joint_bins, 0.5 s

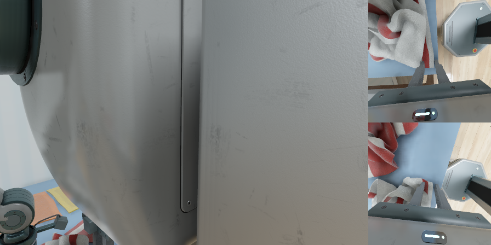R joints 47 27 -91 107 45 -82 -10, 433 -76 21, 4 0 -100, -100 -7 -4, 34. L joints 71 24 -127 111 -129 59 18, 420 116 16, 3 0 -100, -100 -6 -3, 33. Torso joints 901. Base. Camera -159 205 563, 69 -69 -22, -70 -71 1

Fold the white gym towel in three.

128 128 128 128 127 128 128 57 127 128 128 127 128 127 127 54 128 128 128 128
